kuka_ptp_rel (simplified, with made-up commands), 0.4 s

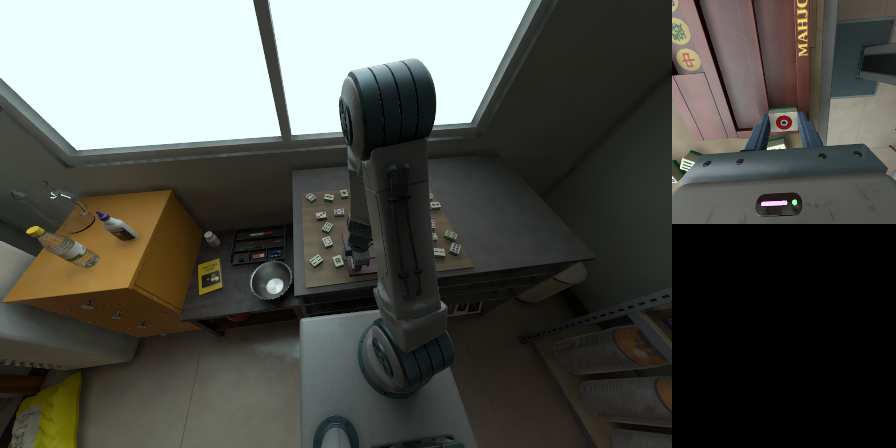R joints -17 28 -12 144 35 10 61, 355 31 39, 0 0 -100, -100 -2 0, 39. Torso joints 531. Base. Camera -3 142 735, 61 -7 -79, -11 -99 0

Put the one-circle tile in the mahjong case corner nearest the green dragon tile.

PTP_REL {A1 1.11, A2 0.01, A3 0.84, A4 0.04, A5 0.25, A6 0.01, A7 -0.47}
GRIP(53.8)
